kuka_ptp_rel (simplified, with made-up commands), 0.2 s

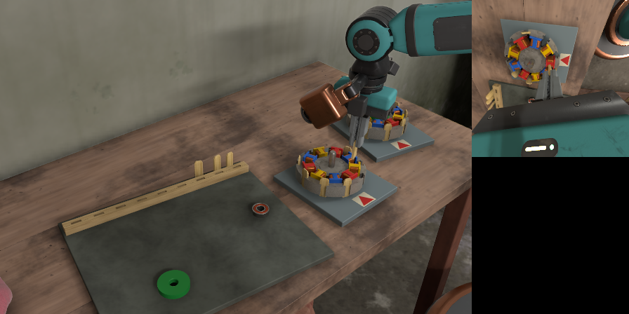R joints 47 -11 117 0 73 -90, 384 -346 138, 1 0 -100, -68 74 -1, 3. Camera 855 439 710, -22 -79 -57, -96 27 0

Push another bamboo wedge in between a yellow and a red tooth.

PTP_REL {A1 0.46, A2 -0.12, A3 1.87, A4 -0.11, A5 -1.48, A6 -0.92}
GRIP(0.0)
